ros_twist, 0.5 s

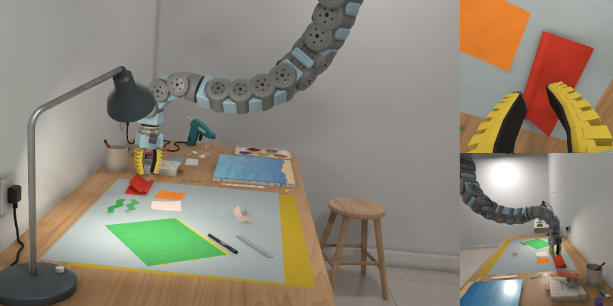R 598 286 58, 0 0 -100, 38 93 0, 29. Base. Camera -758 1704 555, 57 -79 -21, -80 -60 8

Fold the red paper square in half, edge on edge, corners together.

twist: {linear: {x: 0.004, y: 0.003, z: 0.014}, angular: {x: 0.01, y: 0.01, z: 1.55}}
gripper: {position: 0.028}
cmd_vel: {linear: {x: 0.000, y: 0.000}, angular: {z: 0.000}}
